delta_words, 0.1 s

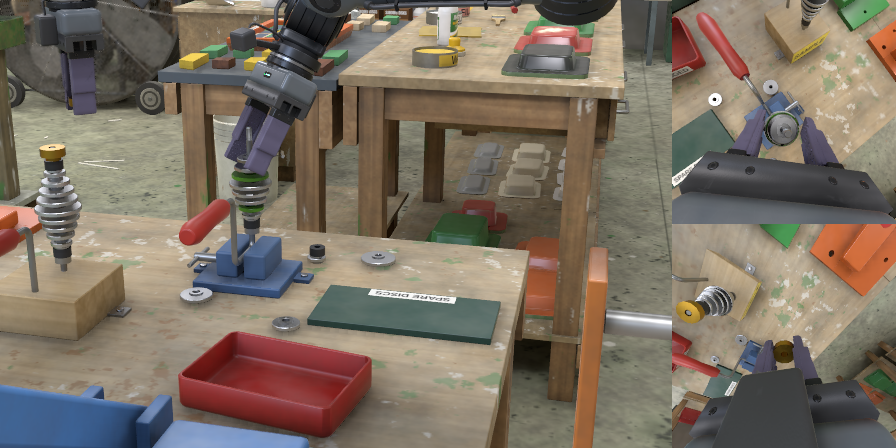R -333 281 1289, 0 100 0, -47 0 88, 27. L -116 348 1259, -43 87 -25, -50 0 86, 51. Base. Camera 513, 0 33 94, 100 0 0

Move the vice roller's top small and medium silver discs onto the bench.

R right 0 close 27 L right 0 tipaway 0 close 21 B500500500
